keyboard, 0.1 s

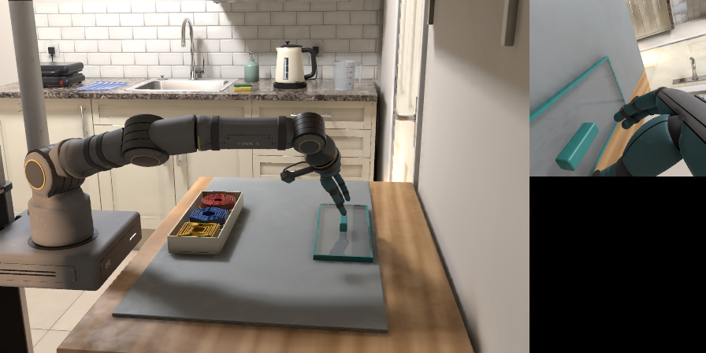R 162 414 1184, 42 91 -6, 14 0 99, 67, tips 13 0 105, 17 79 106, 4 79 105. Base. Camera 487, 0 28 96, 100 1 0

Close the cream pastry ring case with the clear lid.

> f8 x1
